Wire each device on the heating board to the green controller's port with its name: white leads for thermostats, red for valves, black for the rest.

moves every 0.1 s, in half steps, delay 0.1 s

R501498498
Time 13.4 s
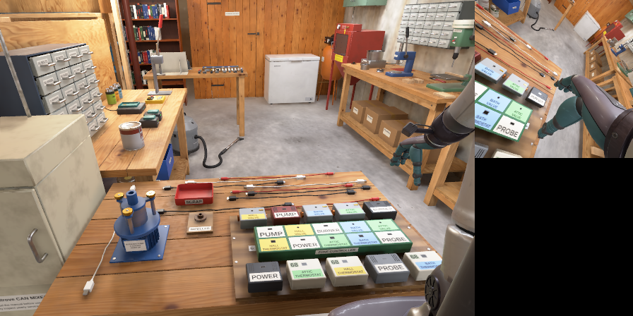C528 R623608431500600500495500600096t515488623i521606624m504606625r487607622l472604602e590510338

R499496497
R499486497e500488500
R499474497e500474500
R501458498e500458500
R501446498e500450500
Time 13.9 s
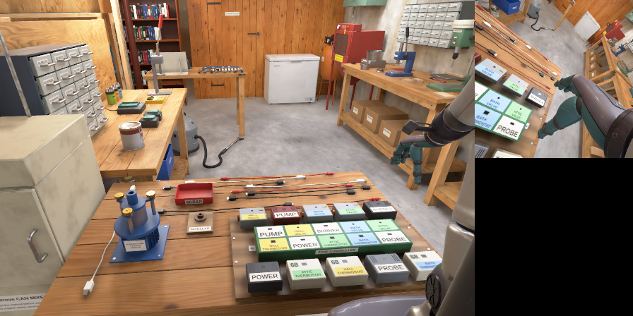C528 R623606431500600500495500600096t515488623i521606624m504606625r487607622l472604602e590508338

R501434498e498444495
R501436496e497444497
R501438496e499446497
R501446498e500448500
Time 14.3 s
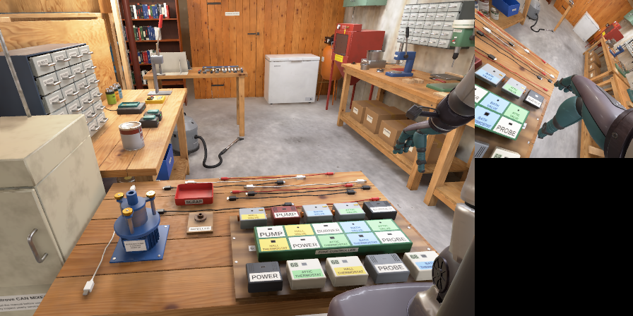C528 R623596431500600500495500600096t515488623i521606624m504606625r487607622l472604602e590499338

R501448498e500448500
R501448498e500448500
R501450498e500448500
R501448498e500448500
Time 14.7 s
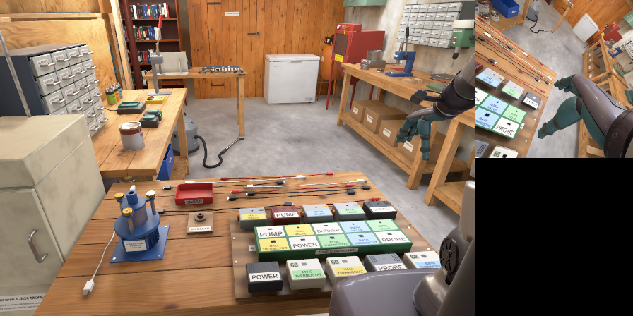C528 R623587431500600500495500600096t515488623i521606624m504606625r487607622l472604602e590490338

R501448498e500448500
R500448496e500448500
R500448496e500448500
R500446496e500448500
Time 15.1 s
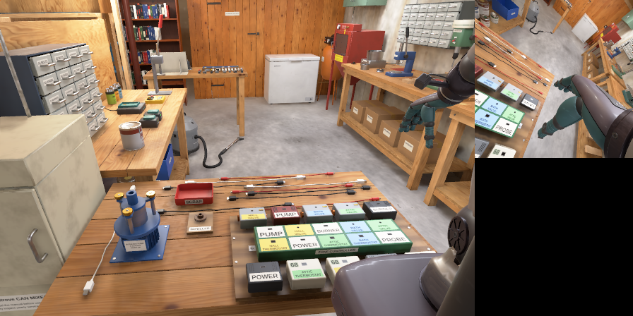C528 R623578431500600500495500600096t515488623i521606624m504606625r487607622l472604602e590482338

R501446498e500448500
R501448498e500448500
R501454498e503450503
R501464498e504454506
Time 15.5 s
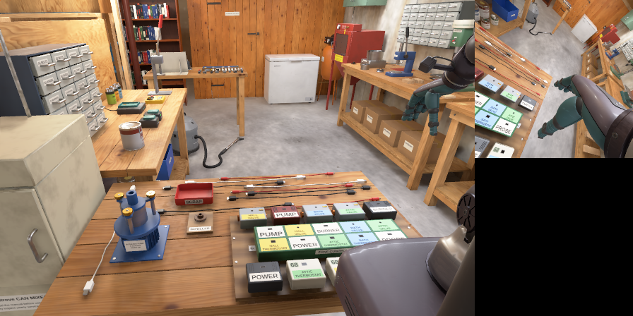C528 R623569431500600500495500600096t515488623i521606624m504606625r487607622l472604602e590473338

Re502470505
hold
hold
hold
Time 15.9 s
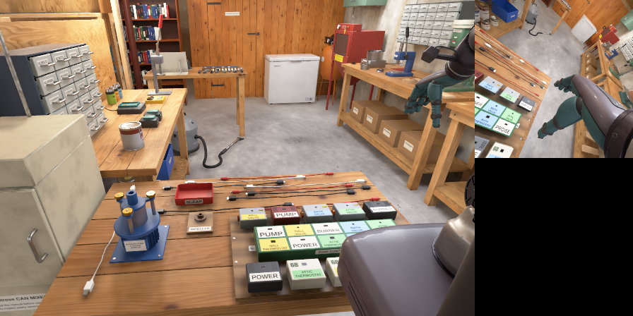C528 R623565431500600500495500600096t515488623i521606624m504606625r487607622l472604602e590467339

hold
B499497503
B496492510
B493485519
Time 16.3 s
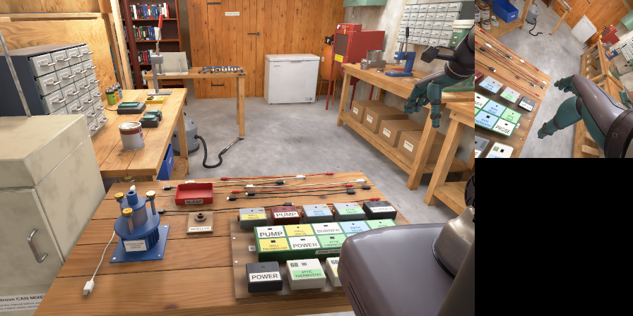C528 R623565431500600500494500600096t515488623i521606624m504606625r487607622l472604602e590467338

B489478527
B486470535
B484464543
B482458550
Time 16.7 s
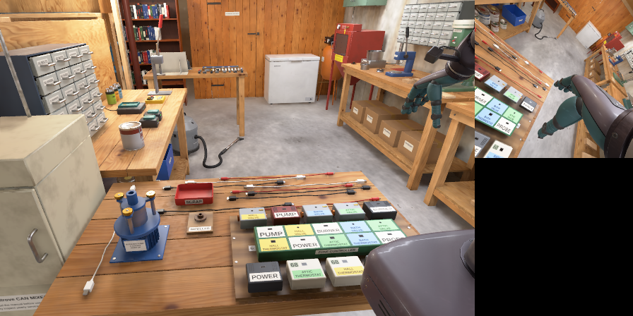C528 R622565429500600500486500599096t515488623i521606624m504606625r487607622l472604602e596467335

B480453557
B478448563
R503498497 B476444568
B475440572
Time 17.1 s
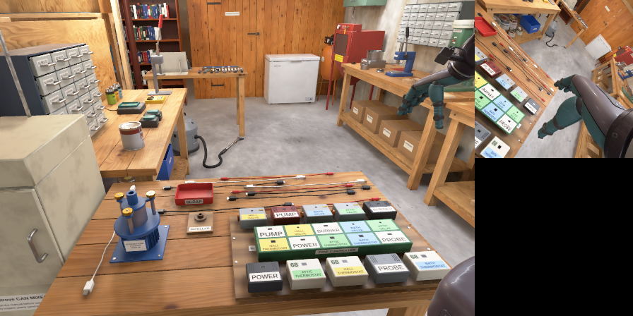C528 R620565427500600500469500595096t515488623i521606624m504606625r487607622l472604602e610467330

B474437576
B473434579
B472432581
B472431582
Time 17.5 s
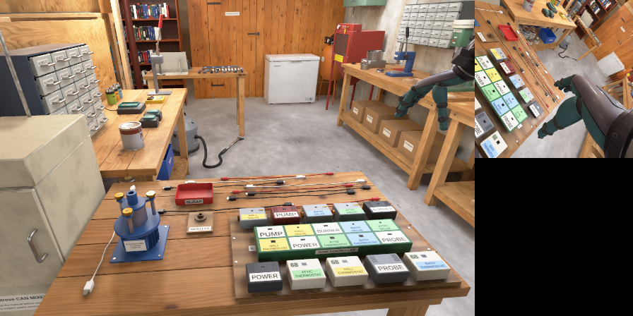C528 R618565424500600500451500587096t515488623i521606624m504606625r487607622l472604602e630467327

B473432582
B473433581
B473435579
B474437576
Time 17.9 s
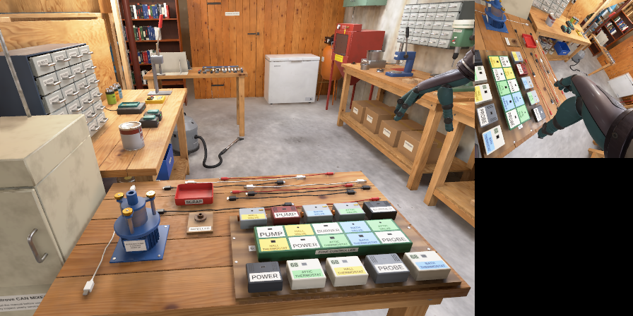C528 R617565419500600500429500571096t515488623i521606624m504606625r487607622l472604602e652467328

B475439572
B476443568
B478448563
B480453557
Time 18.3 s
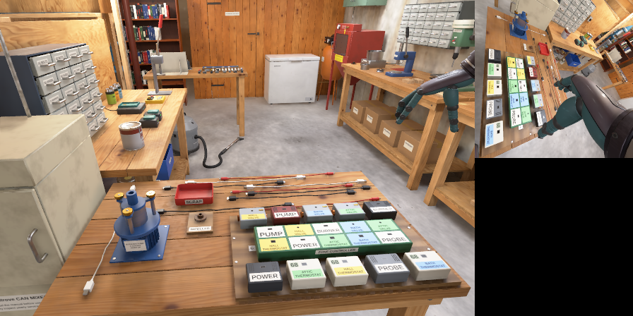C528 R617565416500600500416500554096t515488623i521606624m504606625r487607622l472604602e671467334

B482458551
B484464544
B487471536
B489478527
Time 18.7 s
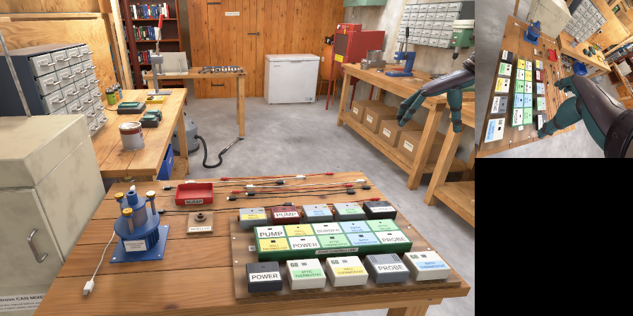C528 R617565413500600500409500542096t515488623i521606624m504606625r487607622l472604602e683467340

B492485519
B496492511
B499497504
B500497501
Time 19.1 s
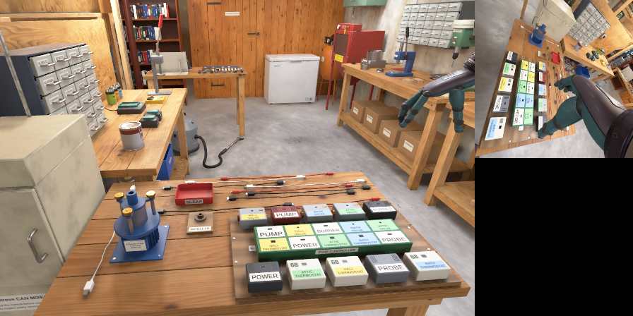C528 R618565412500600500407500537096t515488623i521606624m504606625r487607622l472604602e687467343

B500494502
B500489504
B500485506
B500482508
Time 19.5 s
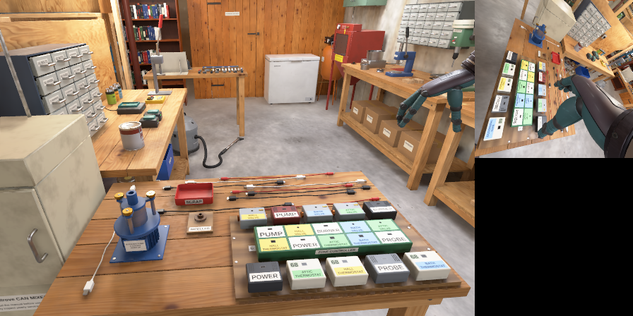C528 R617565414500600500407500536096t515488623i521606624m504606625r487607622l472604602e688467345

B500479510
B500475511
B500472512
B500468513
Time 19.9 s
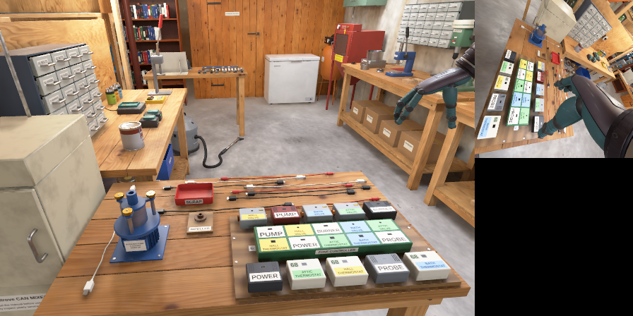C528 R618565419500600500406500534096t515488623i521606624m504606625r487607622l472604602e691467353

B500465515
B500462517
B500459518
B501456519
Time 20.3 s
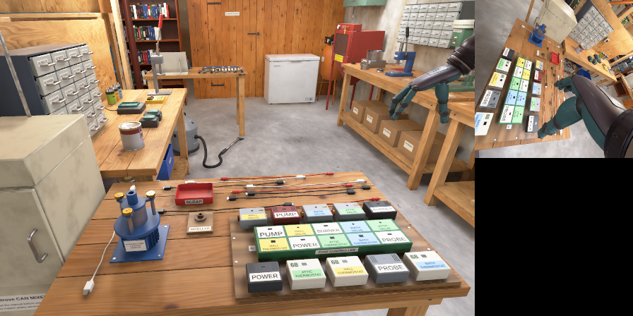C528 R619565429500600500404500529096t515488623i521606624m504606625r487607622l472604602e694467365

B501452521
B501449522
B501447523
B501445524
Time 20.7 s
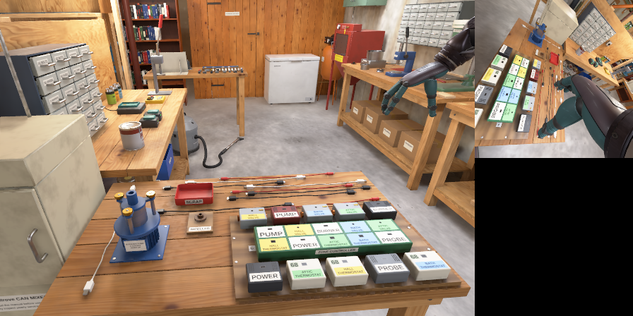C528 R620565440500600500403500524096t515488623i521606624m504606625r487607622l472604602e699467382

B501442526
B501439527
B501437528
B501435528
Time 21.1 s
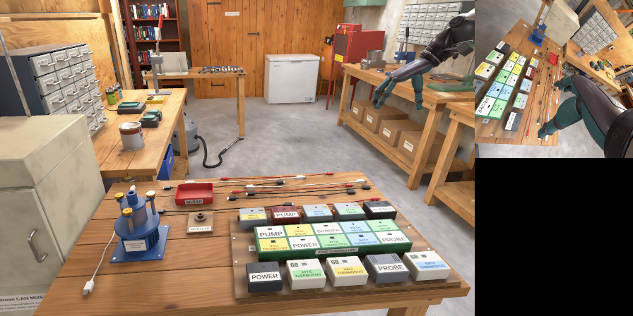C528 R620565457500600500401500516096t515488623i521606624m504606625r487607622l472604602e703467403

B501433529
B501431530
B502429531
B502428532
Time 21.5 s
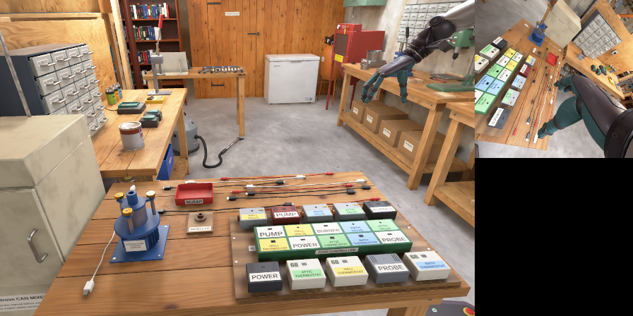C528 R618565475500600500400500507096t515488623i521606624m504606625r487607622l472604602e705467428

B502427533
B502425533
B502424533
B502423533
